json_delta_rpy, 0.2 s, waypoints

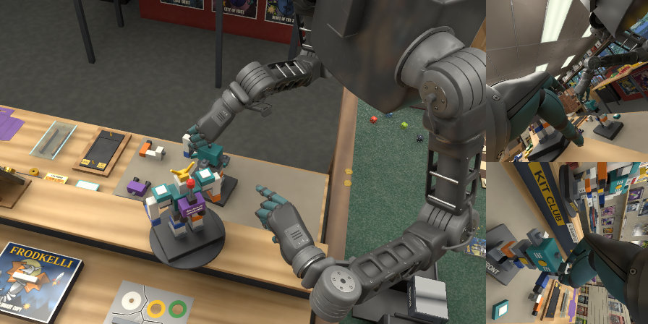R 385 -135 177, 41 -51 -76, 78 63 0, 10, tips 16 29 124, 15 63 126, 7 45 63, -11 43 56. L 354 186 242, 6 -76 -64, -6 64 -76, 72, tips 15 12 123, 15 -106 124, 6 -43 75, -10 -40 67. Base. Camera 671 592 979, -34 -57 -75, -89 46 6

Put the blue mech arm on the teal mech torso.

{"right": {"position": {"x": -0.2, "y": 0.8, "z": -1.8}, "rotation": {"roll": -0.8, "pitch": -0.6, "yaw": 0.3}, "grip": 0.00, "thumb": {"thumb_x": 1.3, "thumb_y": 17.8, "thumb_z": -5.3}, "index": {"index_x": 2.3, "index_y": -17.0, "index_z": -5.5}, "middle": {"middle_x": 0.0, "middle_y": 0.1, "middle_z": 0.1}, "ring": {"ring_x": 0.0, "ring_y": 0.1, "ring_z": 0.0}}, "left": {"position": {"x": -0.4, "y": -0.1, "z": 0.2}, "thumb": {"thumb_x": -0.1, "thumb_y": -0.3, "thumb_z": 0.1}, "index": {"index_x": 0.2, "index_y": -0.1, "index_z": 0.4}, "middle": {"middle_x": 0.1, "middle_y": 0.0, "middle_z": -0.7}, "ring": {"ring_x": -0.3, "ring_y": 0.1, "ring_z": 0.1}}}
